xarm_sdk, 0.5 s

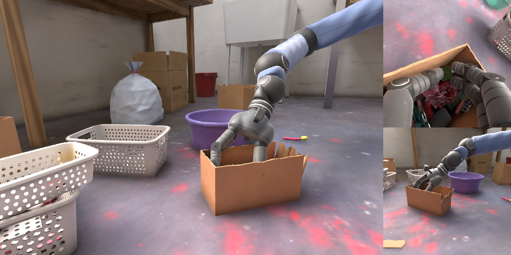R 951 -182 71, 62 39 -68, 75 -55 36, 13, tips 0 -18 176, 15 17 178, -15 17 178. Camera 1135 235 309, -23 -94 -26, -97 25 -3
arm.set_servo_cartesian([951.4, -181.7, 70.5, 152.1, -39.5, 72.3])
arm.set_gripper_position(72)
arm.move_thumb(0.0, -18.1, 176.1)
arm.move_index(15.2, 17.1, 178.1)
arm.move_middle(-15.2, 17.4, 177.6)

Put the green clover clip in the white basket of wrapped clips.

arm.set_servo_cartesian([951.0, -182.9, 67.2, 152.6, -39.2, 72.1])
arm.set_gripper_position(84)
arm.move_thumb(0.0, -19.7, 176.7)
arm.move_index(15.2, 16.9, 178.3)
arm.move_middle(-15.2, 17.7, 177.7)
